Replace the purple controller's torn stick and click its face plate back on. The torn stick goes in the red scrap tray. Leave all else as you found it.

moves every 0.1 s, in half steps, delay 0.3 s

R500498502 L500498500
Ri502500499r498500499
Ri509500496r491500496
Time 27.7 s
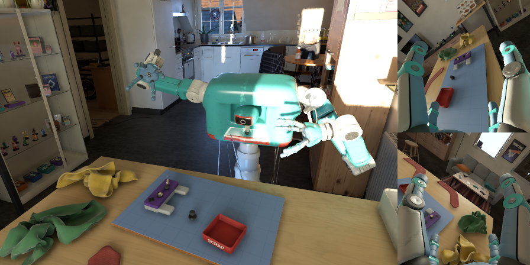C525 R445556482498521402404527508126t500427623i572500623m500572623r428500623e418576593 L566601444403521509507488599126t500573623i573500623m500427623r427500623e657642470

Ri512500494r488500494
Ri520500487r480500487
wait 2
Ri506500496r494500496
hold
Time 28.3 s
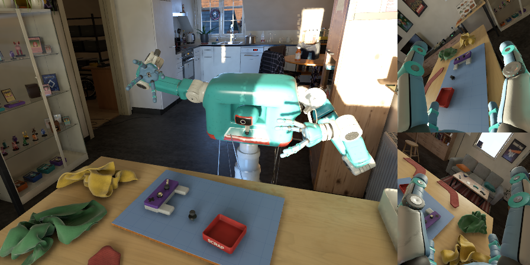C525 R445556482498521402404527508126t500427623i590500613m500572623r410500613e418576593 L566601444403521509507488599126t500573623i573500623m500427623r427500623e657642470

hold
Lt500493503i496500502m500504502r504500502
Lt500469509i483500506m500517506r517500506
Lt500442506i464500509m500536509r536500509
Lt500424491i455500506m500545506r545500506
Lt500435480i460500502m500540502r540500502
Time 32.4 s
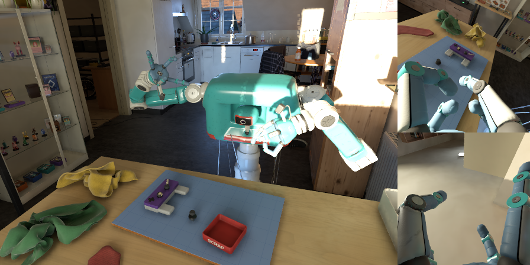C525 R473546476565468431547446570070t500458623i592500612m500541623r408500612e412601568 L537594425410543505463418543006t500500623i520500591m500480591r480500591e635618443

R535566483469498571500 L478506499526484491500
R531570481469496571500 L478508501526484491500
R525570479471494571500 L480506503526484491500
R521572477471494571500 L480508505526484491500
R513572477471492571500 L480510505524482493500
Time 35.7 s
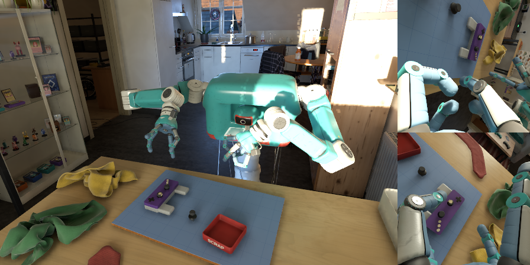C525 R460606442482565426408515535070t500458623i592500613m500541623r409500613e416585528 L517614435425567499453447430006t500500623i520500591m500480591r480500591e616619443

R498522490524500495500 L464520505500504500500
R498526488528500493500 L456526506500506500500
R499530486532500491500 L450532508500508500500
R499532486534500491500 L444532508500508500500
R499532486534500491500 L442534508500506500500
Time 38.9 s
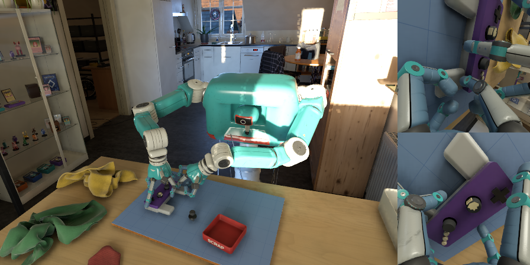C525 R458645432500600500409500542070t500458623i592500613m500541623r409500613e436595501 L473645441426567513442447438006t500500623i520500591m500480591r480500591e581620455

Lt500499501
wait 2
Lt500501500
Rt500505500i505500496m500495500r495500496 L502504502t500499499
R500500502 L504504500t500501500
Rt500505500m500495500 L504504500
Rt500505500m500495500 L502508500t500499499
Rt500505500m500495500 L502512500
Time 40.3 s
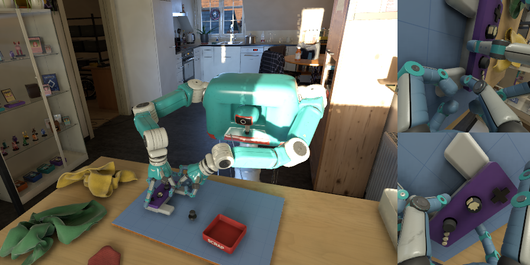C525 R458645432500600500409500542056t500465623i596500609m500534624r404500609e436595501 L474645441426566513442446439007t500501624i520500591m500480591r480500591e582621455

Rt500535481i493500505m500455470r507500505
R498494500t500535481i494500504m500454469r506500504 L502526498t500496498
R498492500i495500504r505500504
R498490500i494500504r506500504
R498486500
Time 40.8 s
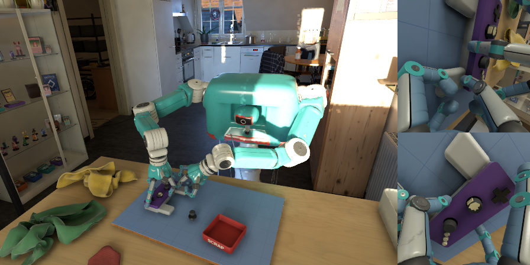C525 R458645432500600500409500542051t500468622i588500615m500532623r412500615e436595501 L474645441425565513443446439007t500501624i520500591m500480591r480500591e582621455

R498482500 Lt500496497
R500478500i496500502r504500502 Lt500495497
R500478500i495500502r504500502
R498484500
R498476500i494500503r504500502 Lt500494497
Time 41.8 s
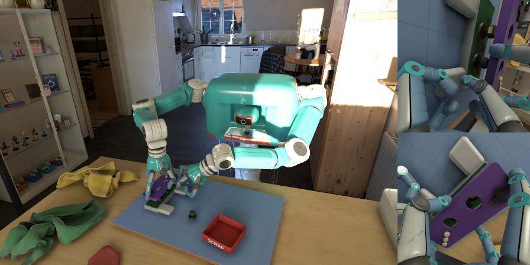C525 R458635433500600500409500542051t500468622i582500619m500532623r420500620e435590500 L474645441425565512443446439008t500501624i520500591m500480591r480500591e582621455

hold
Lt500493496
hold
R498500498 Lt500492496
R498502496
Lt500492495
hold
R498498500
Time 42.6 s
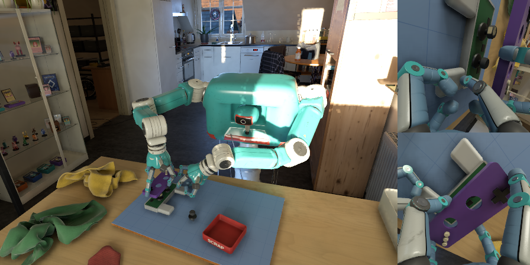C525 R458634432500600500409500542051t500468622i582500619m500532623r420500620e436589500 L474645441425565512443445439007t500501624i520500591m500480591r480500591e582621455

hold
L504524500t500492495
L510506500e502506502
R502498500500498500500 L516484501
R520498501498492500500 L526454503t500491495
R544496502498484500500 L534428509t500499500
R568496503500476502500 L549426522t500505503
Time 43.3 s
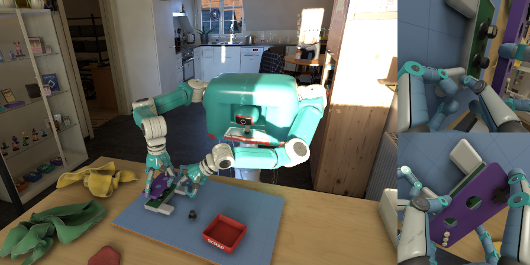C525 R458635432500600500409500542051t500468622i582500619m500532623r420500620e436589500 L475645441426566513442447438005t500499623i520500591m500480591r480500591e583622455

R582498501500470502500 L561432533500502500500t500506504
R592498502500468502500 L569436537t500505503
R594498502500466500500 L569436537
R594498502498466500500 L569436537500500502500
R590500502498468500500 L569438537e539500488
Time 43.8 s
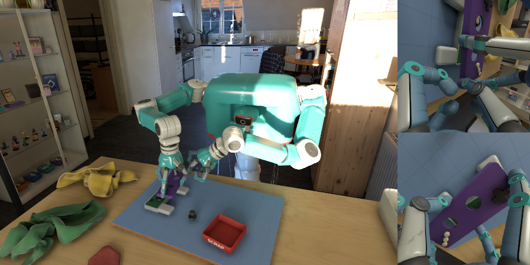C525 R474635432499600499403499523051t500468622i582500619m500532623r420500620e442590495 L487628445427567512442447439004t500498623i520500591m500480591r480500591e594620448

R576516501500472502500 L569436537502502502500
R558534502500480502500 L567436535
R532548501500490500500 L567436535
R508552502 L567436537
R500542502 L565438537
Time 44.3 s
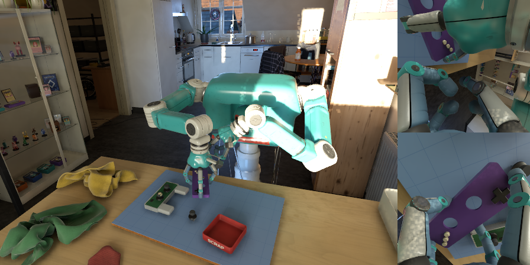C525 R497637432498600499400498494051t500468622i582500619m500532623r420500620e453591488 L506611455425565513443446438006t500500623i520500591m500480591r480500591e605618444

R500530502t500527488i496500502m500462479 L561442533
R500516500t500510497i499500501m500485496r501500501 L547454526500500502500
R500506502t500499500i499500500m500501500r500500501 L533468519
R500500502t500498500i499500500m500502500r501500500 L518482511500502500500
Rt500497500i499500500m500502500r499500499
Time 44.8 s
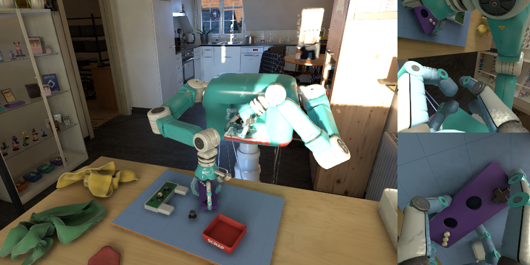C525 R499649432498600499400498491052t500468622i582500619m500532623r420500620e454597488 L523595463425565512443446438006t500500623i520500591m500480591r480500591e611612440

R500498502t500496500m500503500r500500499
R500498502t500493501i506500497m500506500r495500497
Rt500492501i507500496m500507500r489500493
Rt500492501i511500492r488500492
R502494502t500493501i508500494m500502500r491500493
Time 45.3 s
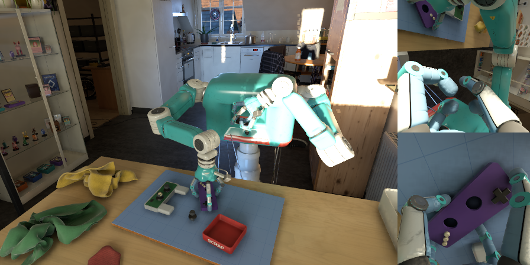C525 R499649432499600499400498491058t500464622i583500618m500536623r418500619e454597488 L527593465425565513443446439006t500500623i520500591m500480591r480500591e612611440

R502474502t500494501i506500495
R498450500t500503500i504500497m500496500r497500497
R478434499500508500500t500511500m500488500
R452432496500516500500t500512500m500488500
R424456491500526500500t500512500m500488500
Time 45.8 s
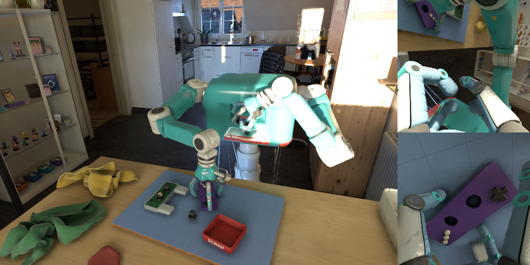C525 R499646432499600499400499491073t500455623i595500610m500541623r407500611e453594488 L526593465425565513443446439006t500500623i520500591m500480591r480500591e612611440

R406482486500534498500t500513500m500490500
R397496486500536498500t500509497i499500501m500488496r498500498
R396498488500536498500t500503500m500498500r497500497
R400498488500536498500t500508498m500491497r497500498
R406498488500532500500t500519492i497500502m500476488r499500499
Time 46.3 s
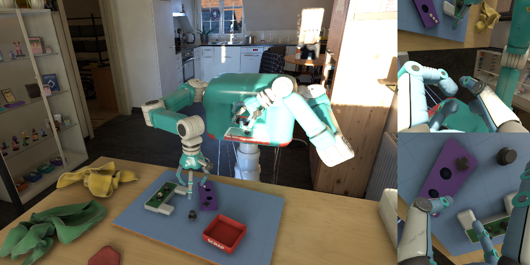C525 R481635429499600499401499513038t500474623i597500608m500525623r407500611e445589493 L526593465425565513443446439006t500500623i520500591m500480591r480500591e612611440

R432506491500524500500t500502499i500500499m500497499r497500497
R460512496500514500500t500493503i501500499m500509504
R482510499500506500500
hold
hold
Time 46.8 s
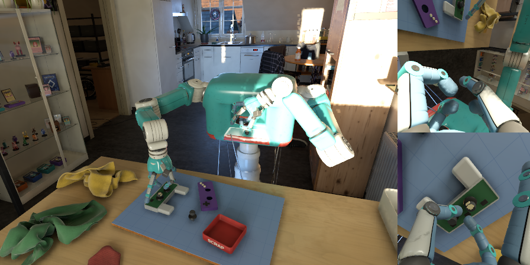C525 R458636426501600500408501540012t500485619i594500610m500511617r406500610e440589496 L526593465425565513443446439006t500500623i520500591m500480591r480500591e612611440

hold
hold
R502496502
R504494504
hold
hold
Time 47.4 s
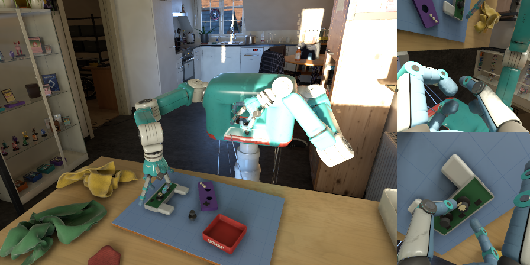C525 R457637426500600500409501542033t500477623i596500609m500523623r404500608e440589496 L526593465425565513443446439006t500500623i520500591m500480591r480500591e612611440

hold
R500504502
R500510502500502500500t500502500m500498500
R500514502t500507497i499500501m500491496r501500501
R500512500t500502500i500500499m500498500r499500500
R500512502t500508497i498500501m500490496r502500501e502516498
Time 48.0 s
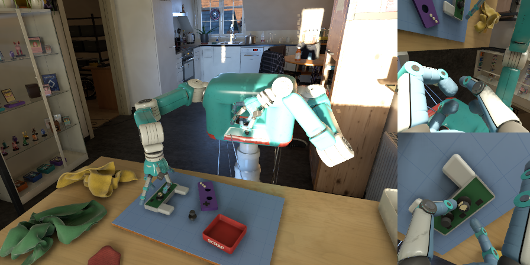C525 R457638426500600500409500542032t500477623i596500609m500523623r404500608e440589497 L526593465425565513443446439006t500500623i520500591m500480591r480500591e612611440

R502510502t500498501i501500499m500503502r500500499
hold
Ri501500500
Rt500498501
hold
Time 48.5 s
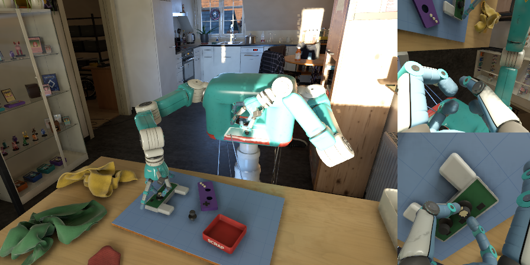C525 R457642426500600500409501542024t500481622i596500608m500518622r407500611e440592497 L526593465425565513443446439006t500500623i520500591m500480591r480500591e612611440

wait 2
R500498502t500505500m500496500r497500497
hold
R500500502t500505500m500495500
R500500502t500505500m500495500
R500500502t500505500m500495500
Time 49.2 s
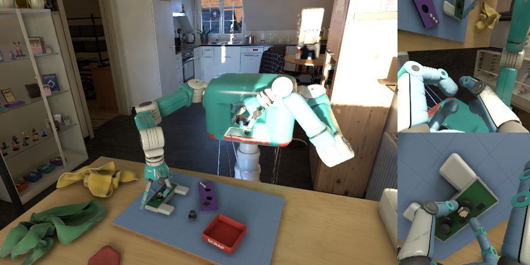C525 R457642426500600500409501542024t500482623i596500609m500519623r407500612e440592497 L526593465425565513443446439006t500500623i520500591m500480591r480500591e612611440

Rt500501500m500495500
Rt500504497m500494497
R500494502t500511493i498500502m500485491r499500499
R500476502t500517490i495500504m500478486r502500501
R502454500t500517490i493500505m500478485r504500503
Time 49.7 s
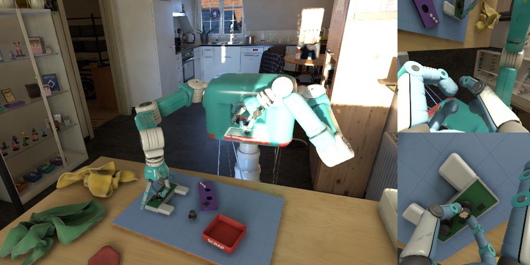C525 R457642426500600500409501542016t500485624i596500609m500514624r407500612e440592497 L526593465425565513443446439006t500500623i520500591m500480591r480500591e612611440

R502432502i494500504m500478486r504500503
R502422502i495500504r502500502
R502432504i494500504r501500501
R500450504
R500472502i495500503
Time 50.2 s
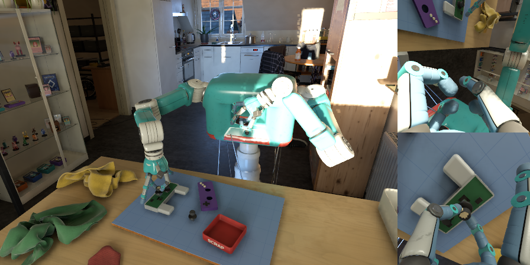C525 R457632426500600500409500542013t500487622i589500614m500513622r414500617e440586496 L526593465425565513443446439006t500500623i520500591m500480591r480500591e612611440

Ri495500503
Ri495500503
hold
hold
hold
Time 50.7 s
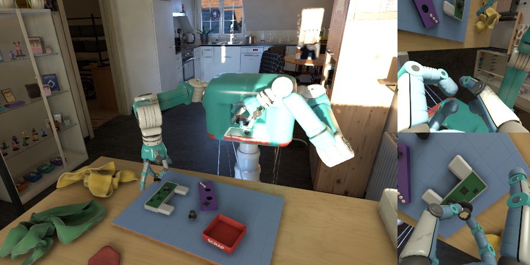C525 R457623426500600500409500542013t500487622i581500619m500513622r415500617e440582496 L526593465425565513443446439006t500500623i520500591m500480591r480500591e612611440

R500498502
hold
R500498502
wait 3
B500500503
B499500512
B499500527
